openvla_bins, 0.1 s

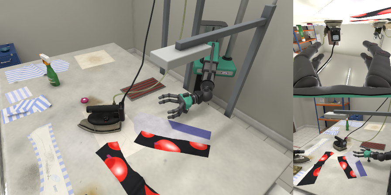R 99 51 933, -95 26 -19, 31 58 -75, 106, tips 18 -61 147, 18 61 147, -18 61 147, -18 -61 147. Camera 713, 0 -79 -61

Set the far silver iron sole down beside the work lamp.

128 128 128 128 128 128 214 128 128 128 128 128 128 128 128 128 128 128 128
